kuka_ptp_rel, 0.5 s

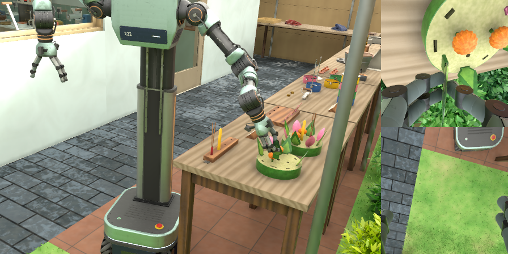R joints -32 147 125 -59 33 126, 401 -326 323, 0 0 -100, 0 100 0, 126, tips 0 -75 146, 12 74 147, -12 74 147. L joints -1 48 82 15 -90 -26, 368 657 136, -15 54 -83, -90 27 34, 0, tips 0 9 145, 12 -7 146, -12 -7 146. Torso joints 832. Base. Camera 1820 601 763, -91 -19 -37, -23 97 6

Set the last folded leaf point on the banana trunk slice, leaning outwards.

R: PTP_REL {A1 -0.02, A2 -0.01, A3 -0.06, A4 0.06, A5 0.02, A6 -0.08}
L: PTP_REL {A1 0.26, A2 -1.17, A3 -0.87, A4 -0.82, A5 0.85, A6 -0.88}
